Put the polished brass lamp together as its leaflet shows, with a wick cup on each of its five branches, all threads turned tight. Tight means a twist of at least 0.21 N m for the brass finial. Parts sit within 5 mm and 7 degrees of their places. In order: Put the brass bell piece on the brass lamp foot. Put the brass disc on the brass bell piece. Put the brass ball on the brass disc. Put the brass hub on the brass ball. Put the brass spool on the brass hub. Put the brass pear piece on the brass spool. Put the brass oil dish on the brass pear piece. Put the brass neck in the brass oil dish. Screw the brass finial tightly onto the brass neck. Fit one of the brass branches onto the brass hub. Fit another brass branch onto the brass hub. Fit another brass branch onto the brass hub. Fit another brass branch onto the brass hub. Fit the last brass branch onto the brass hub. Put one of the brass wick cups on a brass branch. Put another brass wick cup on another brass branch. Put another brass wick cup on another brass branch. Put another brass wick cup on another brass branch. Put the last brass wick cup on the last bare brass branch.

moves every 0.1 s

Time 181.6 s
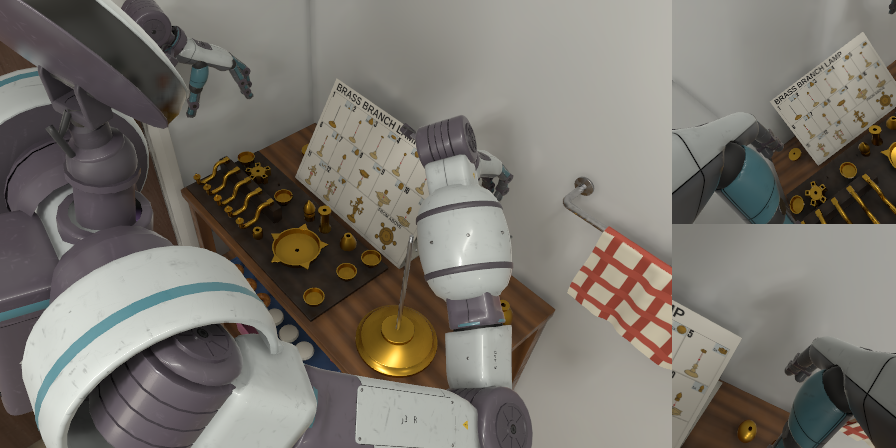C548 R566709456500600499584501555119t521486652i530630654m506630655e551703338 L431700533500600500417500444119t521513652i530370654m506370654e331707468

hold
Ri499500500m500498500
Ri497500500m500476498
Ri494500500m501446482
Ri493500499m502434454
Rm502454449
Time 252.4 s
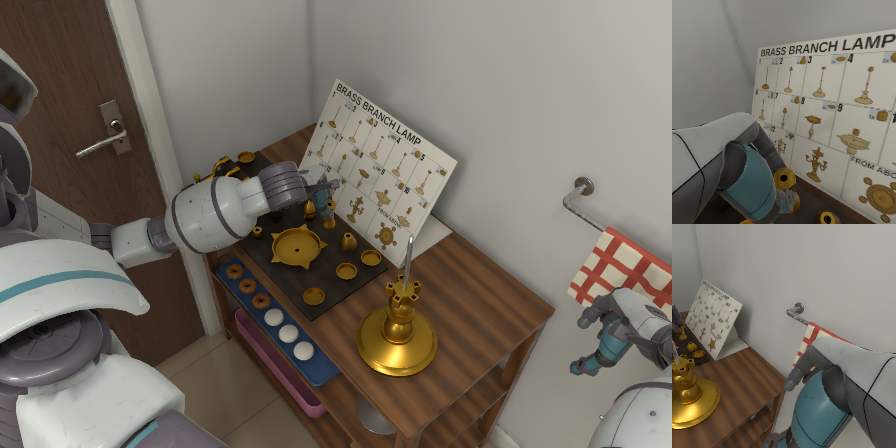C548 R596698369467594513539500592043t521515653i522601655m509555593e528638256 L495748493534594506505505400004t520459652i524425654m509446582e371740449

L521461466499514500500m500499497e520494506
L522459467500514500500e523493508
L522460468500515500500e525492508
L522459468499515500500e527491508
L522458468499516500500e529488508
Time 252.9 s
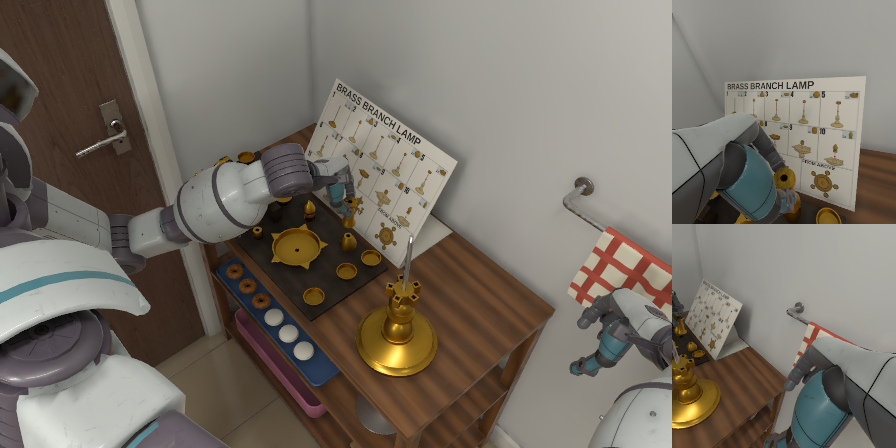C548 R596698369467594513538500592043t521515653i522601655m509555593e529638256 L507727475534594497479504402005t521459652i524424654m509445579e383736452

L521458468500516500500e529486511
L520459467500516500500e528479523
L519459466499516500500e529477523
L519459466499515500500e530473524
L518459465499515500500e531471523
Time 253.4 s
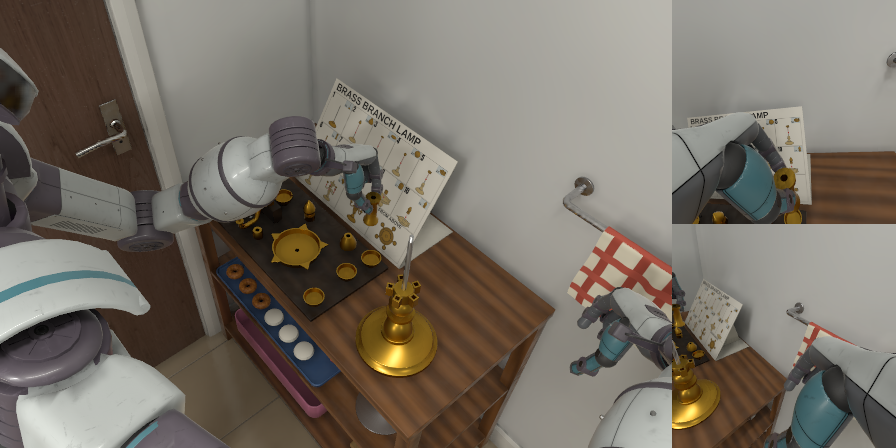C548 R596698369467594513538500592043t521515653i522601655m509555593e528638256 L518706457531594488452505412004t521459652i524425654m509445579e399725462

L517459464499515500500e531468524
L517460462499515500500e531465523
L516460462499515500500e531458527
L515461462499514500500e530453529
L514463462499513500500e530452524
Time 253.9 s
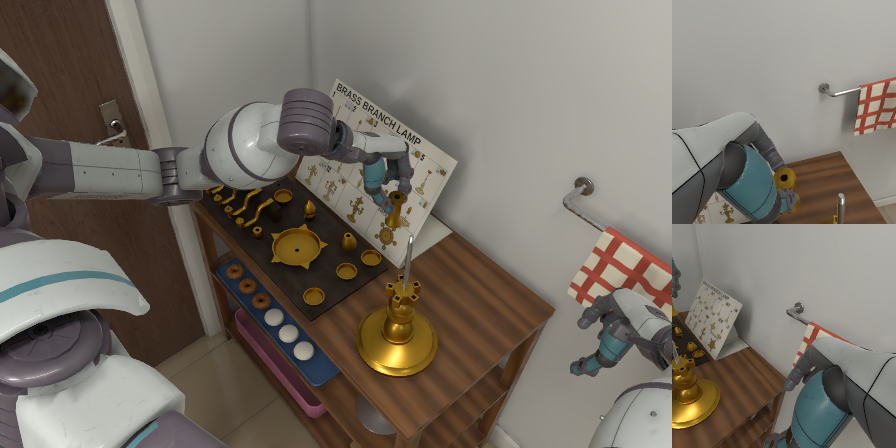C548 R596698369467594513539500592043t521515653i522601655m509555593e528638256 L527685436527594480431505428004t521459652i524424654m509445579e415704476

L513466463498511500500e528451521
L511471468498509500500e523452520
L508482477499506500500e514463516
L505494486e506478510
L502501494498502500500e500491506
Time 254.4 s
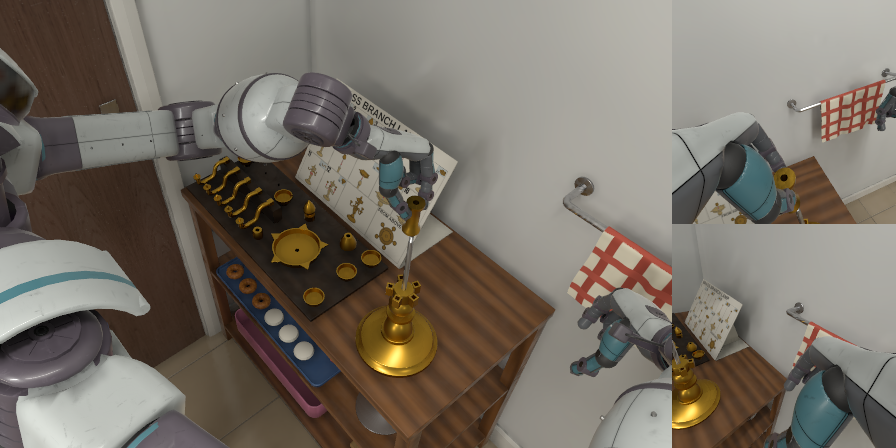C548 R596698369467594514539500592043t521515653i522601655m509555593e528638256 L532673421524594477422505438004t521459652i524425654m509445579e426683485

Le498499503
L500499500
L500499500
hold
L500501500499500499500
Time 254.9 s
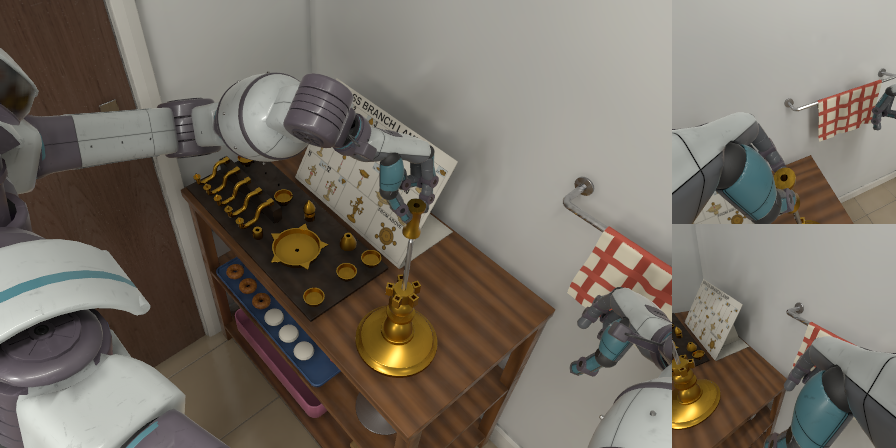C548 R596698369467594513539500592043t521515653i522601655m509555593e528638256 L532674421523594475421503439004t521459652i524425654m509445579e425683485

L500503500498500498500
L499505501497500497500t505480494m500499499
L499505501
L500505500
L500505499
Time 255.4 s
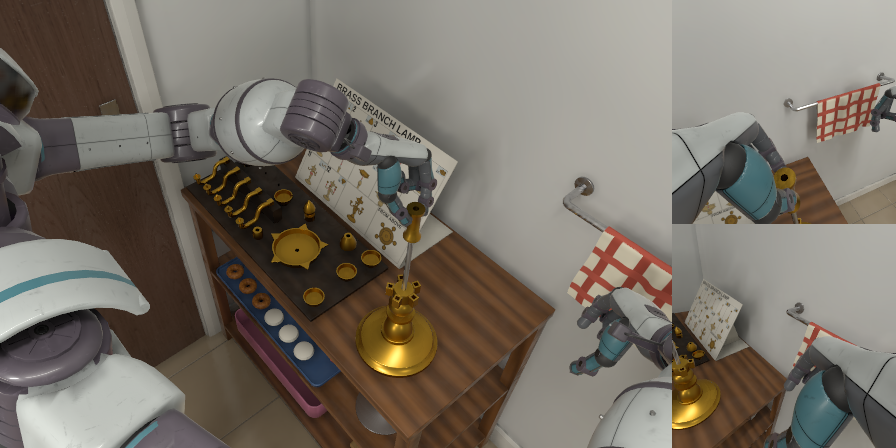C548 R596698369467594513539500592043t521515653i522601655m509555593e528638256 L532676421526592472421504439005t522459652i524424654m509444579e423687485

L500506499
L500505500
L500505500
hold
hold
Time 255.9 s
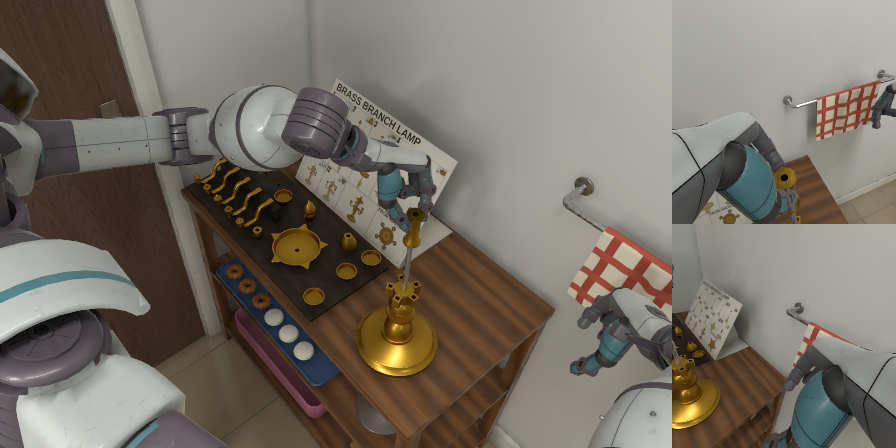C548 R596698369467594513539500592043t521515653i522601655m509555593e528638256 L532679421526592472421504439005t522459652i524424654m509444579e421688485

L500499500
hold
L500501500
L500509500
L500520500
L500535500e485516499
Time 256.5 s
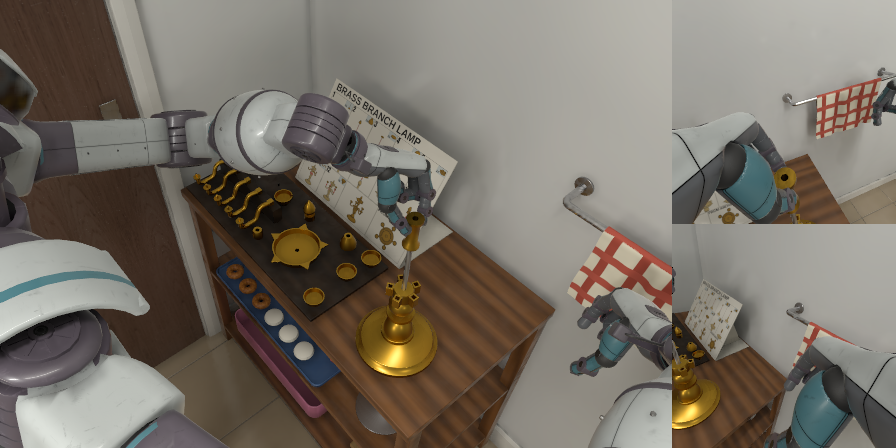C548 R596698369467594513539500592043t521515653i522601655m509555593e528638256 L532683421526592472421504439005t522459652i524424654m509444579e420691484

L500543500e481519499
L499548501e479522497
L500550500e480524495
L500542500e483519495
L500532500e487513496
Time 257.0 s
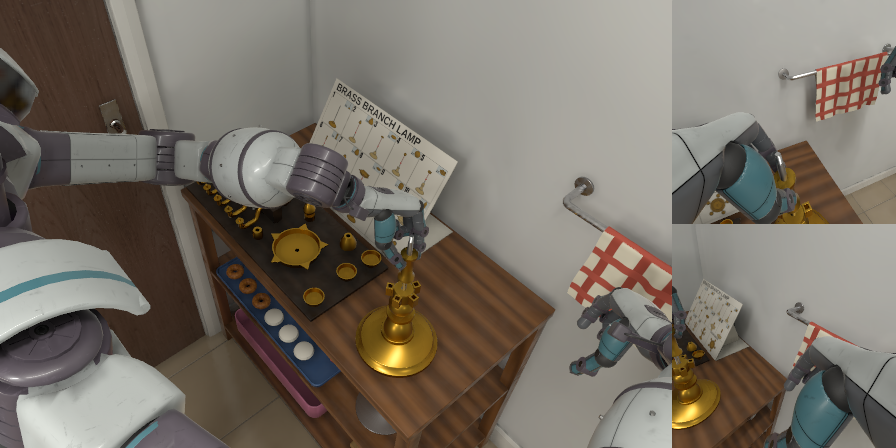C548 R596698369467594513539500592043t521515653i522601655m509555593e528638256 L532707421526593472421504439005t522460652i524425654m509444579e410701483

L500522500e491509497
L500516500e494507498
L500509500e497503499
hold
hold
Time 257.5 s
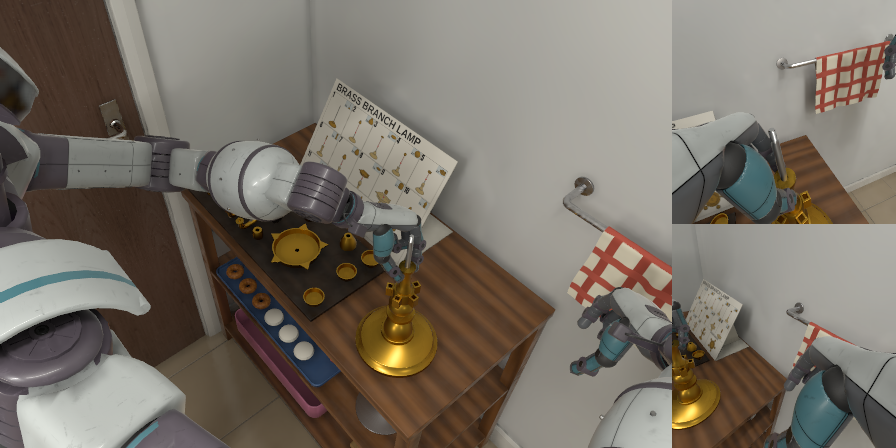C548 R596698369467594514539500592043t521515653i522601655m509555593e528638256 L532715421526592472421504439005t522460653i524425654m509444579e407704482

hold
Lt503483495i502516495
L500500500t501494498i501506498
Lt500501500i501500500
Li500499500
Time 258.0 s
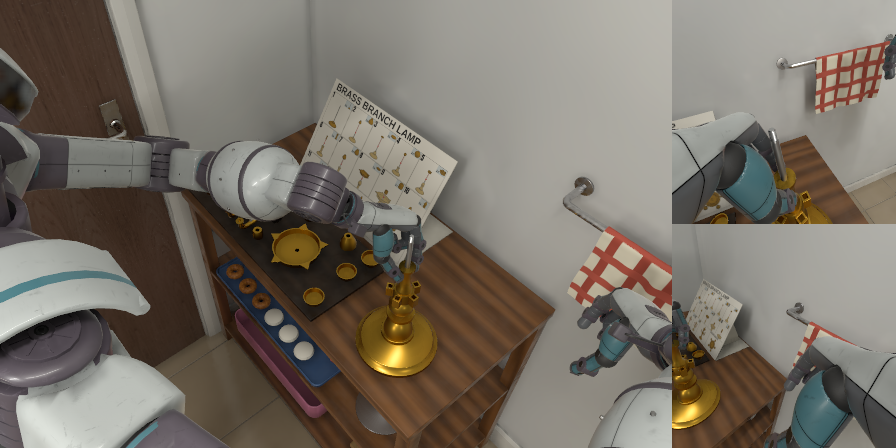C548 R596698369467594513539500592043t521515653i522601655m509555593e528638256 L532715421526592472421504439007t522461653i524423654m509444579e407704482

hold
Lt500501500
Lt501502500i500498500
Lt500507500i499493500m500500502
Lt500507500i499492500m500502508
Li499495500m500502509
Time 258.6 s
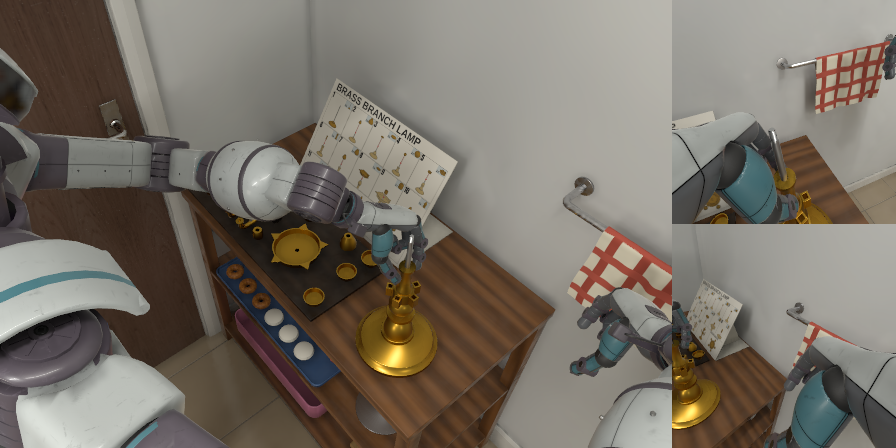C548 R596698369467594513539500592043t521515653i522601655m509555593e528638256 L532715421526592472421504439018t522468653i523415655m509445584e407704482

Lm500501509
Lm500500506
L500499500i500499500m500500503
L499492501m500500503
L497484504500499500500t500502500
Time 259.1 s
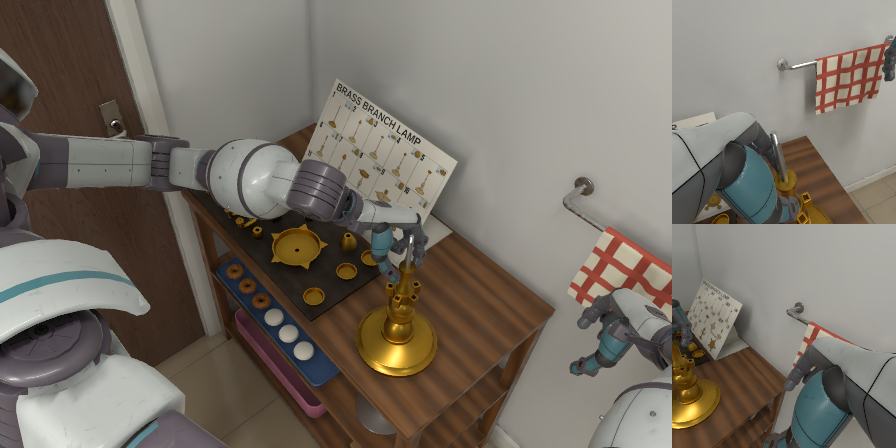C548 R596698369467594513539500592043t521515653i522601655m509555593e528638256 L532713421526592472421504439019t522469653i523414655m509446592e407704482

L493482509500497500500
L490487514500494500500i500499500
L487499520500489501500
L486511526500484501500t500502501i499498500e486506502
L487518527500482500500e485509500
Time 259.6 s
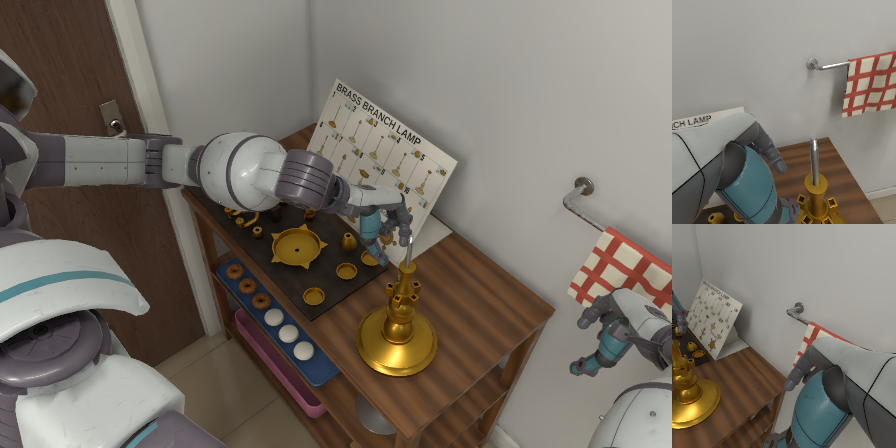C548 R596698369467594513539500592043t521515653i522601655m509555593e528638256 L526711432531592478434504425023t521472653i522412655m509446593e403704484

L488521525500481500500i499498500
L490523523500481501500t500501500i500499500
L491523523501481501500
L492525522501481500500t500501500i500499500
L492527521501481500500e493512491
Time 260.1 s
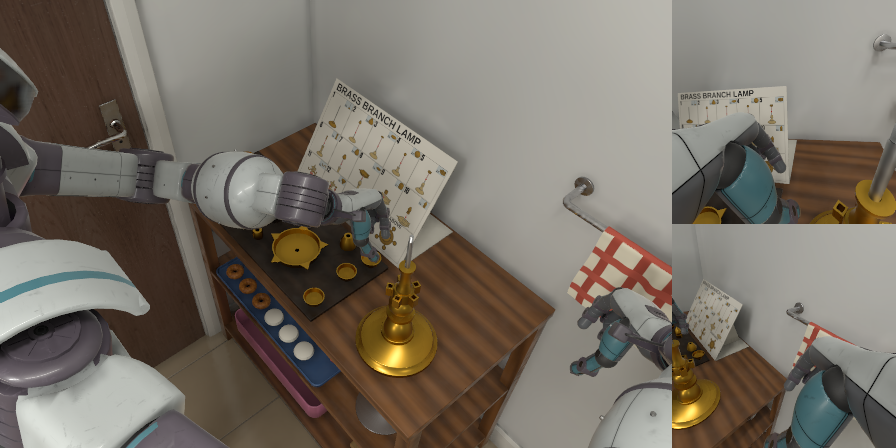C548 R596698369467594513539500592043t521515653i522601655m509555593e528638256 L521724444537592489464503407025t521474654i522411655m509446593e397711480

L492527522500481501500t500502500i499498500e495511491
L492527523500481501500t500501500i500499500e495511490
L491529523501481501500t500502500i500498500e495513489
L491529524501481500500t500501500i500499500e495512489
L490530527500481500500t500502500i499498500e493512490
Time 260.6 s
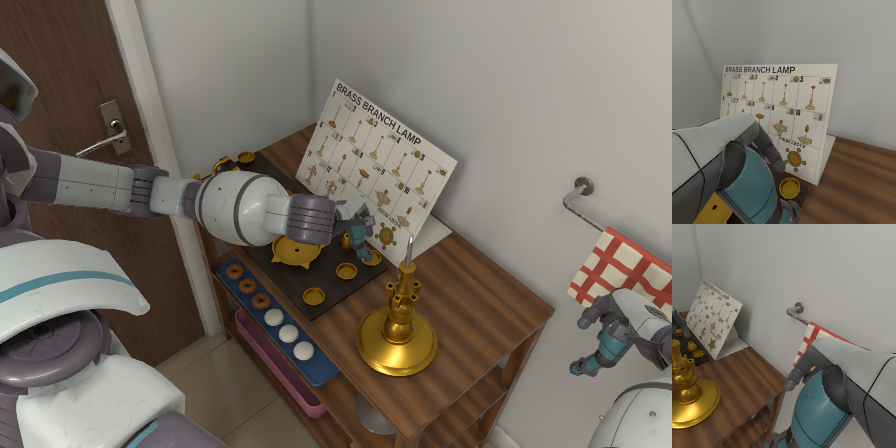C548 R596698369467594513539500592043t521515653i522601655m509555593e528638256 L516738458538593501497503400028t521475653i522408655m509446593e393718475

L488531529500481500500t501501500i500499500e492511490
L485532533501481501500t501503500i500497500e490510492
L483531536501482501500t500501500i500499500e488508494
L482528538500484500500t500503500i500498500e486506498
L481525537500486500500e485505500
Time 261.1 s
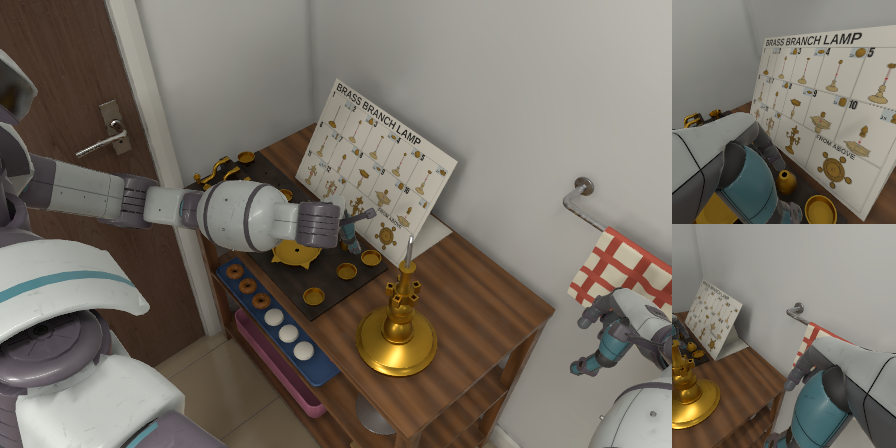C548 R596698369467594513539500592043t521515653i522601655m509555593e528638256 L507754477535593513529502404032t521478653i522406655m509446593e387722472

L484519530501490500500e488503501
L489513520501493500500e492501501
L495506510e497500500
L499502503
L500500500
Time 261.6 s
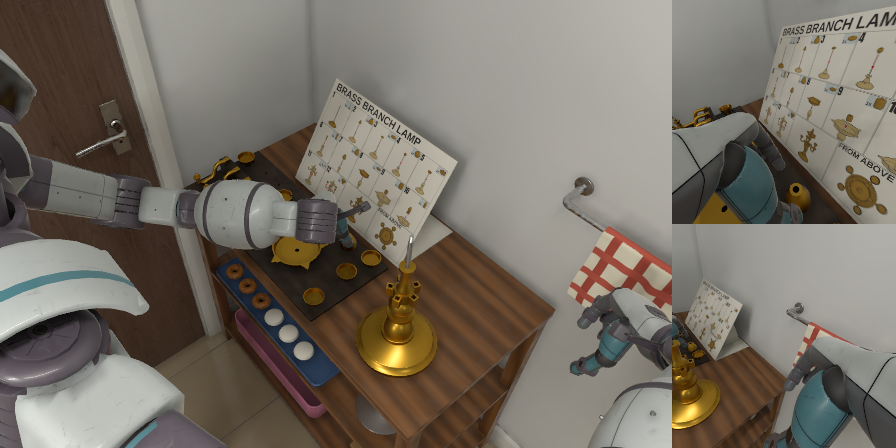C548 R596698369467594513539500592043t521515653i522601655m509555593e528638256 L502759484534593516537503407033t521479653i522405655m509446593e383723472

hold
L500501500
L502508501
L505516501
L506521501500500501500
L506521502t500498500i500501500
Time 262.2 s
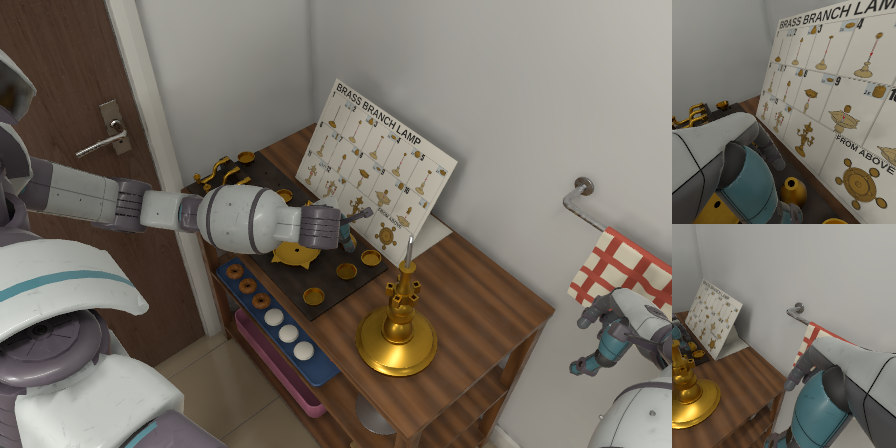C548 R596698369467594513539500592043t521515653i522601655m509555593e528638256 L504765485533593516537503407034t521479653i522405655m509446593e384724470

L504519502e502502497
L503516502t500499500e501501499
L502508501
L500503500
Lt500497500i500503500
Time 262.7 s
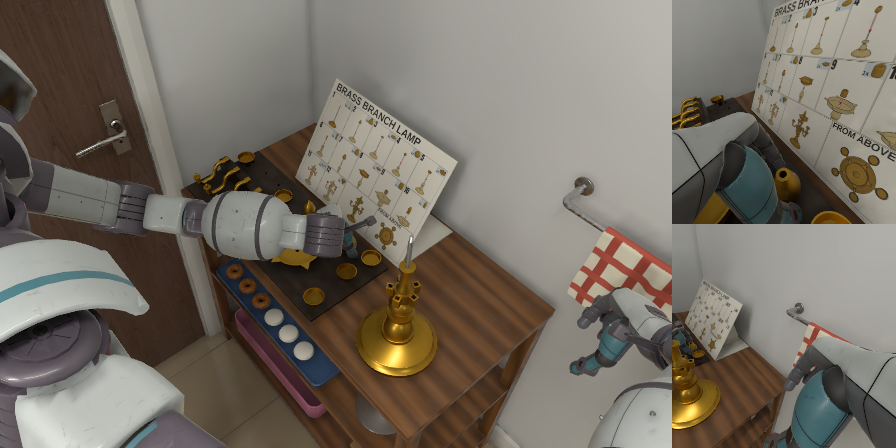C548 R596698369467594513539500592043t521515653i522601655m509555593e528638256 L505771486533593516537503407031t522478653i522406655m509446593e385725469

Lt499495500i500505500
Lt499495500i500505500
Lt499495500i500505500
Lt499495500i501505500
Lt499495500i500501500
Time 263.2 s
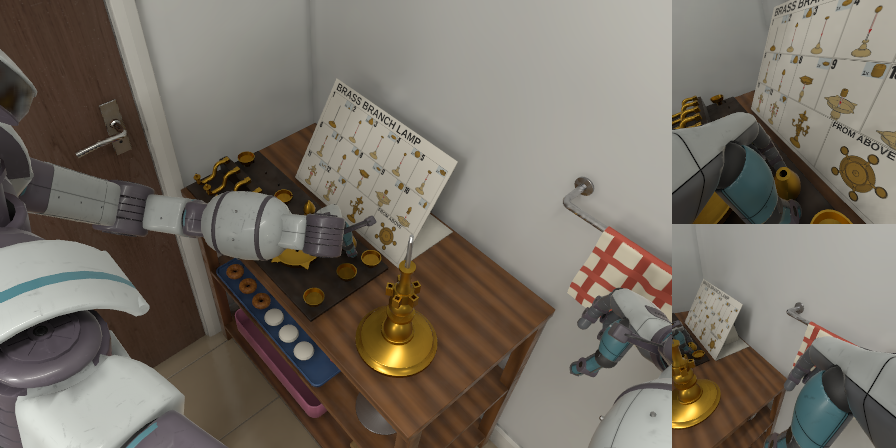C548 R596698369467594513539500592043t521515653i522601655m509555593e528638256 L505771485533593516537503407025t522474654i522412655m509446593e385725469

Lt499494500
Lt499493500
Lt499493499
Lt499495499i500504500
Lt500487497i502513498m500500497
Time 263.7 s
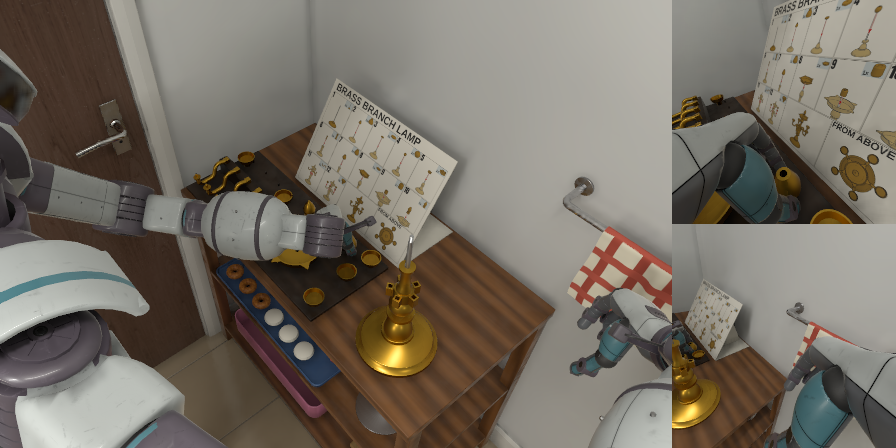C548 R596698369467594513539500592043t521515653i522601655m509555593e528638256 L505771485533593516537503407020t523469654i522413655m509446593e385725469

Lt500479495i503521495m500501496
L500498501t501475493i504523493m500501496
L500492501m500500496
L502484498500501500500t501476493i503521494m500500496
L505479492500503500500i503522494m500500496
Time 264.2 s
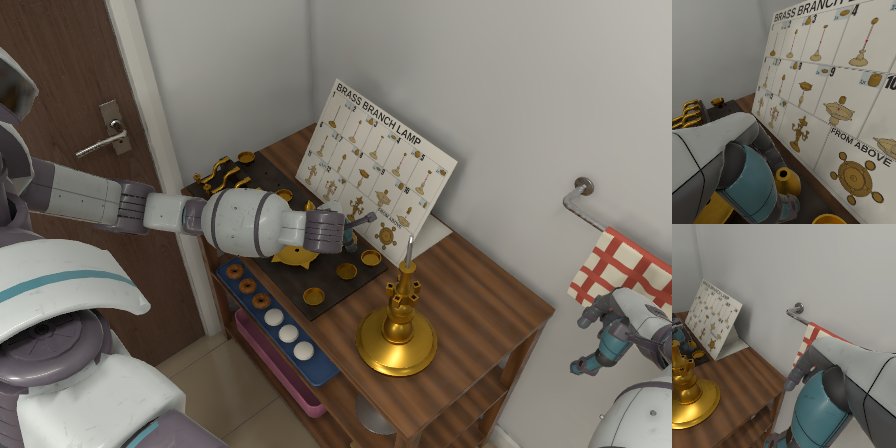C548 R596698369467594513538500592043t521515653i522601655m509555593e528638256 L506767485533593516536503407017t522468653i522414655m509447586e385725470

L509473484500506500500t502479494i503520495m500500496e508494505
L513465476500510500500t502476493i504523494m500500496e511492507
L516458472500513500500t502475493i504524493m500500496e513490508
L516456470500514500500m500499497e514488508
L515453472500515500500e514486509
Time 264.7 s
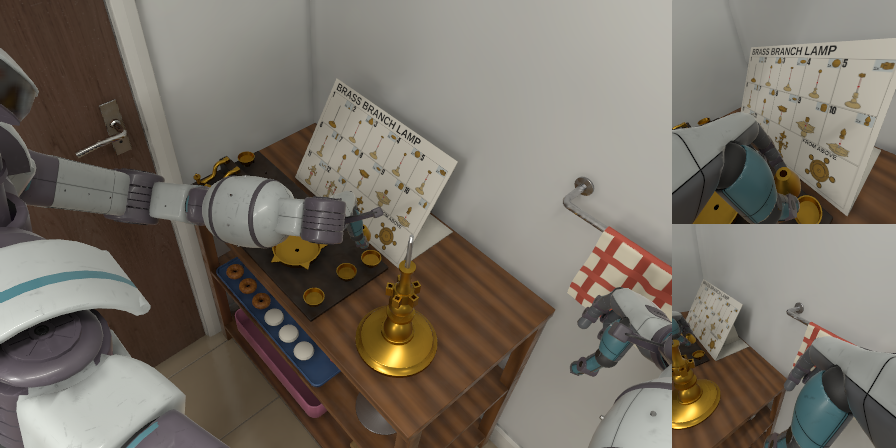C548 R596698369467594514539500592043t521515653i522601655m509555593e528638256 L514746471536593509516504401017t522468653i523414655m509446580e391720473

L513452473499516500500m500498498e514486511
L512452474499517500500e514485511
L511452474500517500500e515484511
L511450474500517500500e516482511
L510452473499518500500e517482510
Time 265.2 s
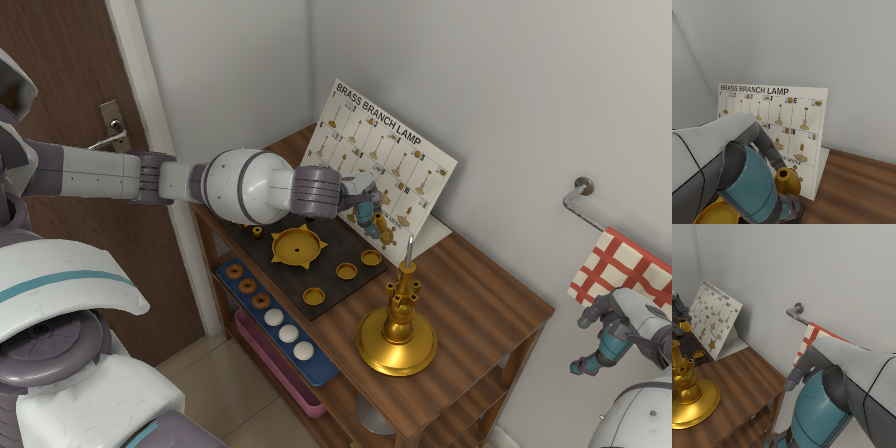C548 R596698369467594513539500592043t521515653i522601655m509555593e528638256 L520721457537593498485503401018t522468653i523414655m509444578e399712479

L511451473499518500500e519482508
L510451472499517500500e521481506
L510453470499516500500e523480504
L510455468500516500500e526481501
L511457465500516500500e528482498
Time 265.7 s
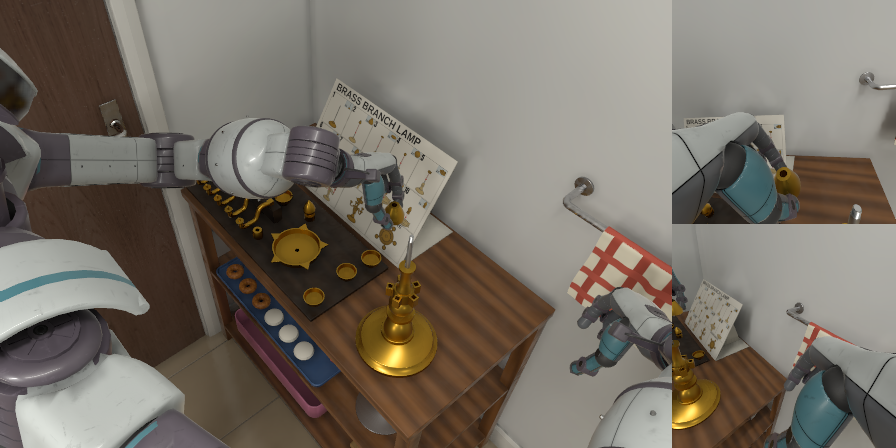C548 R596698369467594513539500592043t521515653i522601655m509555593e528638256 L526696440534593486456503410018t522468653i523414655m509444578e411702481

L512461462499515500500e530483494
L512466462499513500500e529478496
L510474465499511500500t503475493e525469505
L508485473499508500500e517468511
L505498484499504500500e508479509
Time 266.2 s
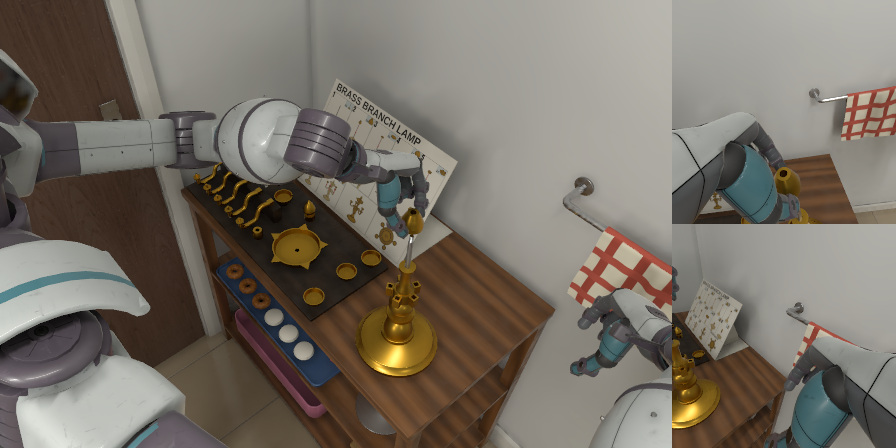C548 R596698369467594513539500592043t521515653i522601655m509555593e528638256 L532683422530593479439503421018t523468653i523414655m509444578e425688482

L502505492499502500500e501491505
Le498498503
L500500500
hold
hold
L500501500500500499500
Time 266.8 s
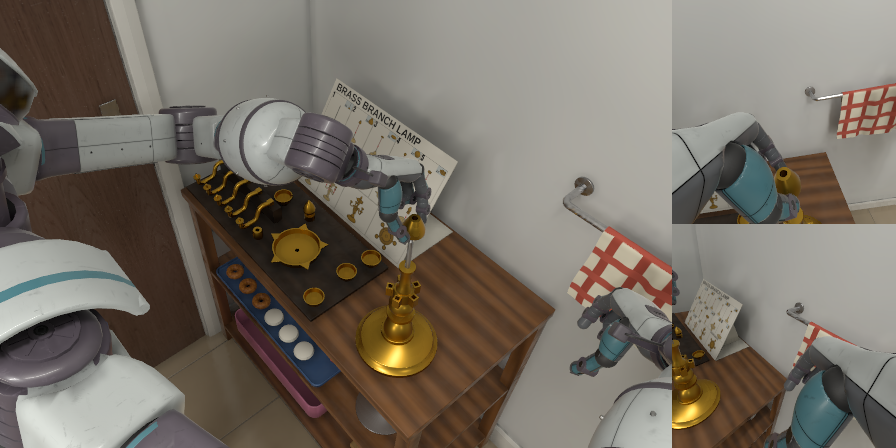C548 R596698369467594513539500592043t521515653i522601655m509555593e528638256 L532684421530593478438502422018t523468653i523414655m509444578e425686483

L500503501
L500505501
L499505501
L499506500
L500506500
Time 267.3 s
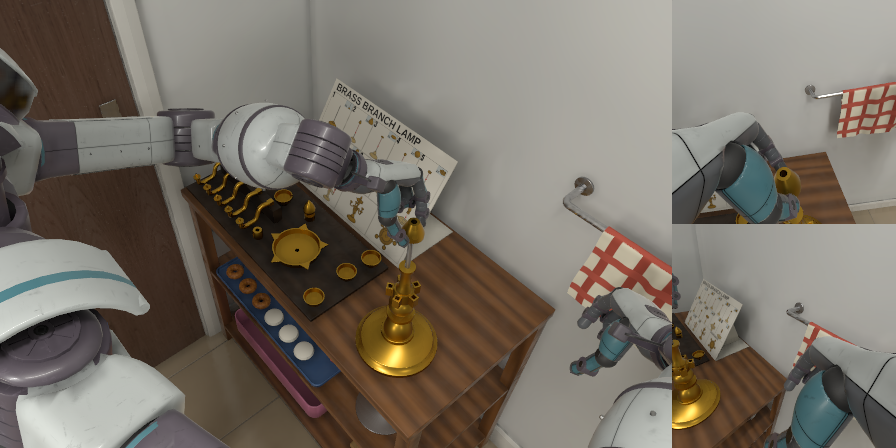C548 R596698369467594513539500592043t521515653i522601655m509555593e528638256 L532687421531593479438503422018t523468653i523414655m509444578e424687484

L500505500
L500505501
L500505500
L500504500t504475493i503524493
hold
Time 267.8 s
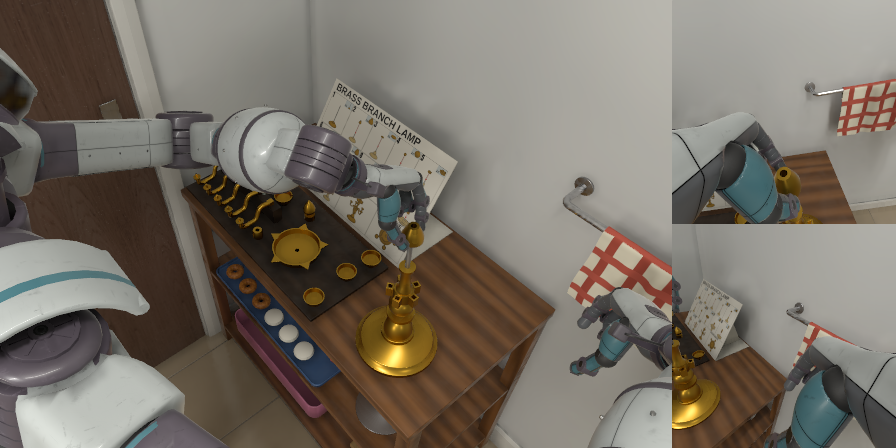C548 R596698369467594513539500592043t521515653i522601655m509555593e528638256 L532689421531593479438503422018t524468654i522415655m509444578e423689483

hold
hold
L500501500
L500507500
L500516501
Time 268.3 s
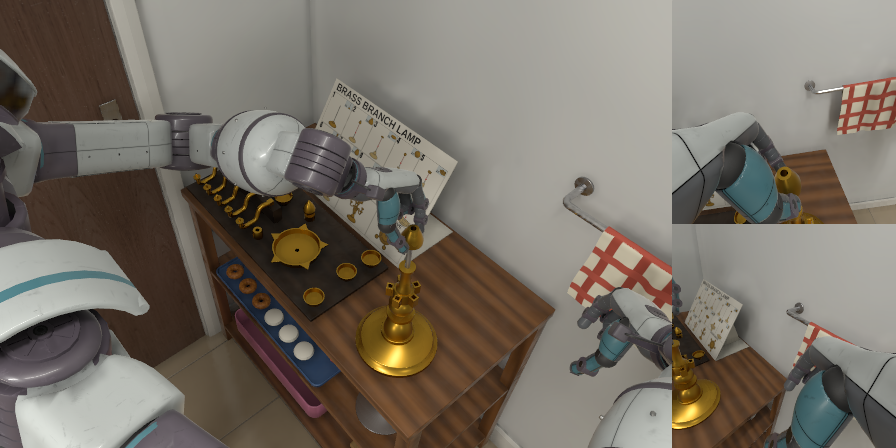C548 R596698369467594513539500592043t521515653i522601655m509555593e528638256 L532692421531593479438503422018t524468654i522415655m509444578e422690483

L500525501e490510501
L500530500e488512500
L501528500e489512499
L501522501t501475493e491509499
L500517501
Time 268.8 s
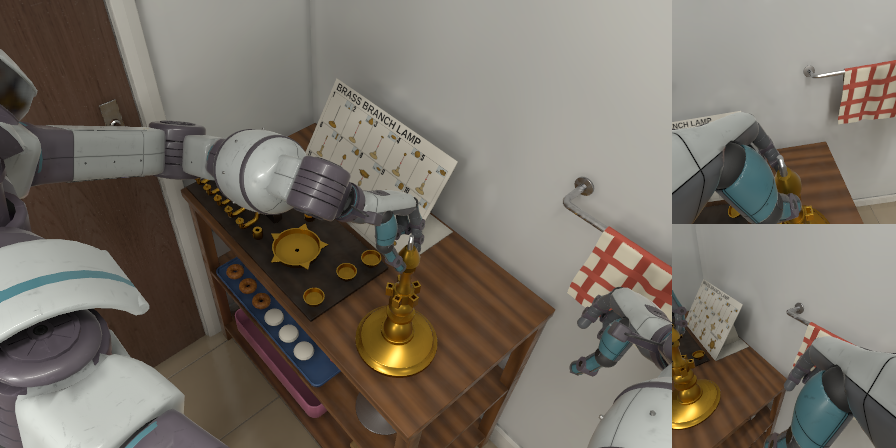C548 R596698369467594513539500592043t521515653i522601655m509555593e528638256 L532705421531593479438503422018t525468654i523415654m509444578e417695483

L500512500
L500506500
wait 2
L501502500t500481495i502518496
Lt500494499i501506499
Lt500501500i500499500
hold
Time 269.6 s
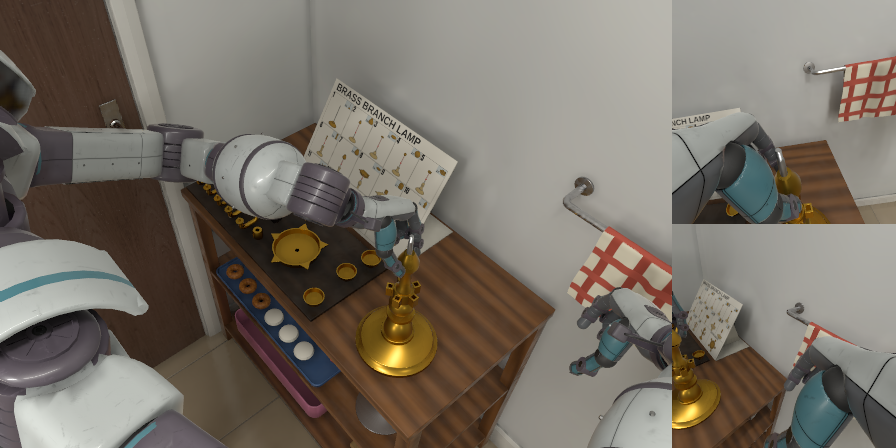C548 R596698369467594513539500592043t521515653i522601655m509555593e528638256 L532707421531593479438503422020t524470654i522414655m509444578e416697482

Li500499500
L500500500t500500499
Lt500502500i499497500
Lt499507500i499493500m500501504
Lt498507500i499494500m500500507
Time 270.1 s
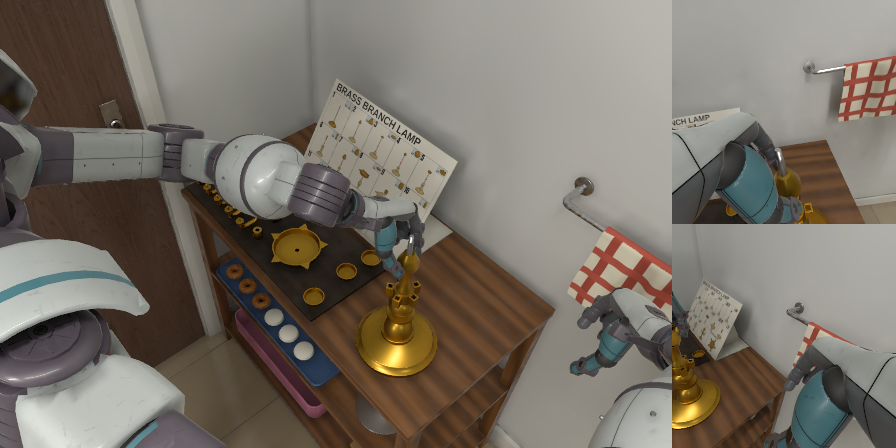C548 R596698369467594513539500592043t521515653i522601655m509555593e528638256 L532708421531593479438503422026t524473654i522410655m509445579e416697482

Lt498504500i500498500m500500507
Lt498500500i500501500m500500508
Lm499501506
Lm499501505
Lm500500502
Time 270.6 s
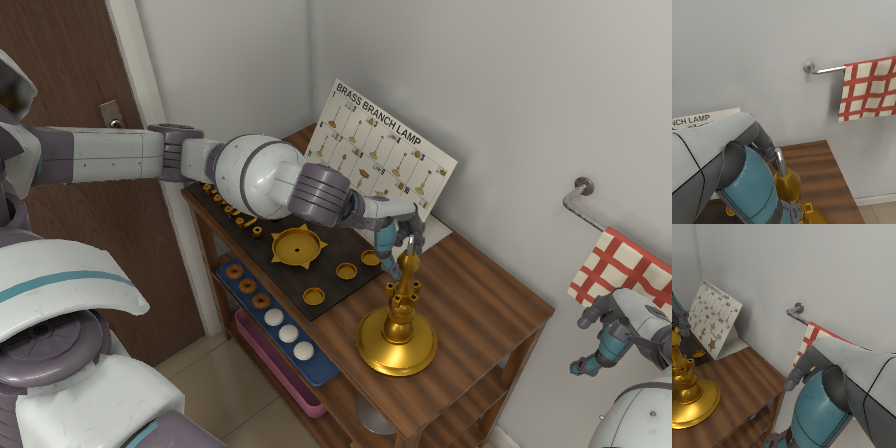C548 R596698369467594513539500592043t521515653i522601655m509555593e528638256 L532708421531593479438503422029t522476654i522408655m508446591e416697482

Lm500500502
hold
Le498515489
Le496530477
Le495536470
L501499499e496534467
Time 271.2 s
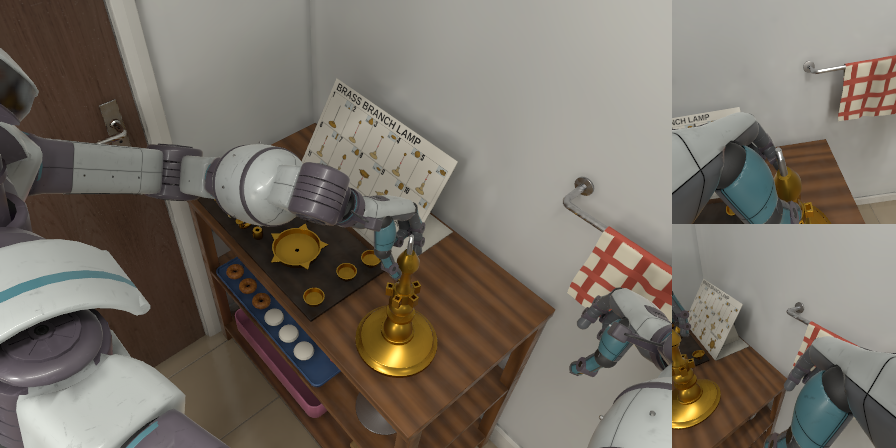C548 R596698369467594513539500592043t521515653i522601655m509555593e528638256 L532708421531593478438502422029t522476654i522408655m508446592e414707474

L501499500e496532465
Le496531463
Le497529461
Le497528460
L500500500501499499500e498525458
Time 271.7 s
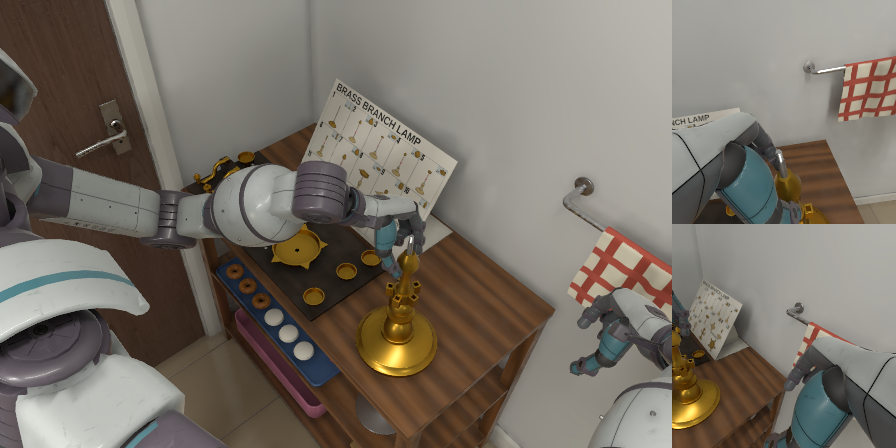C548 R596698369467594513539500592043t521515653i522601655m509555593e528638256 L532708421530593478438502422029t522476654i522408655m508446592e413723455

Le498523457
L501499499e499520455
Le500518454
Le501515453
L500500500e501513452
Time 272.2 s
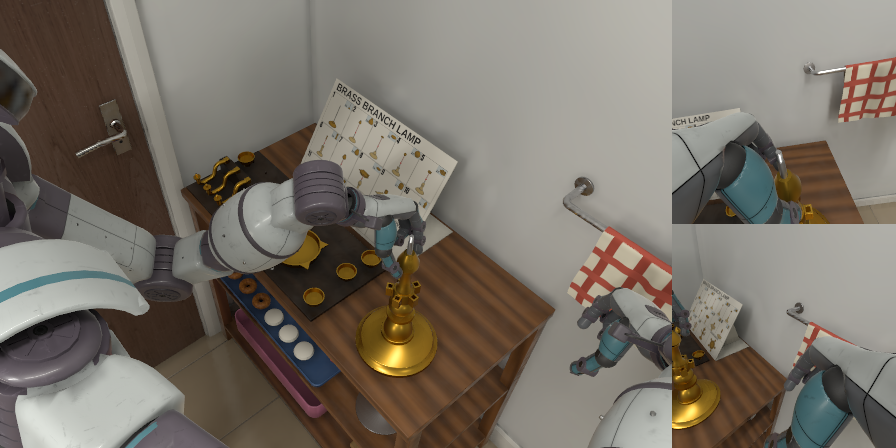C548 R596698369467594513539500592043t521515653i522601655m509555593e528638256 L532708421531593478438502422029t522476654i522408655m508446592e413733431

Le502510451
Le502507453
Le502504470
hold
hold
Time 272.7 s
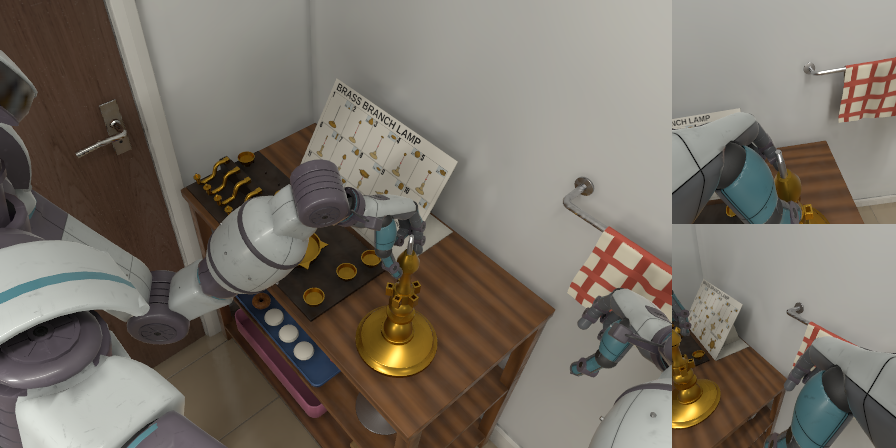C548 R596698368467594513539500592043t521515653i522601655m509555593e528638256 L532708421531593479438503422029t522476654i522408655m508446592e414736412

hold
hold
L498491501e503497513
L495483504e506493527
L490483509500499500500e503492535
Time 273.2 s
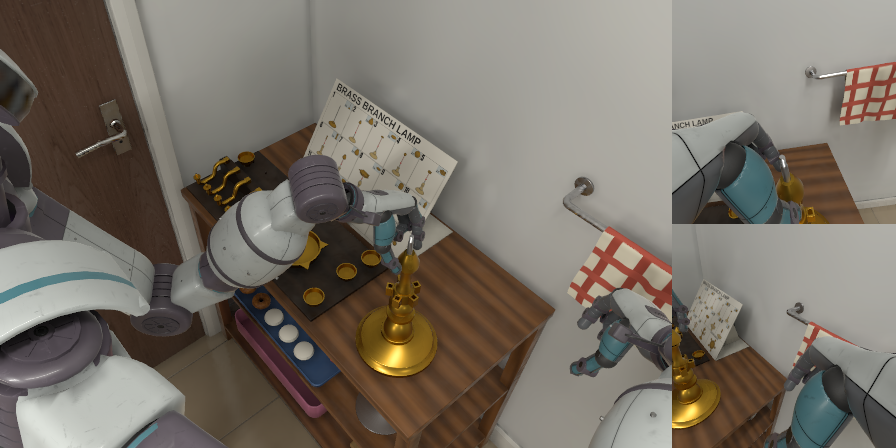C548 R596698369467594514539500592043t521515653i522601655m509555593e528638256 L531704422531593479438503421029t522476654i522408655m508446592e415735418

L484491514500498501500e495494539
L476503522501496502500e482496551
L468514529501493503500e471499550
L464523533501491504500e465506533
L465525533502491504500
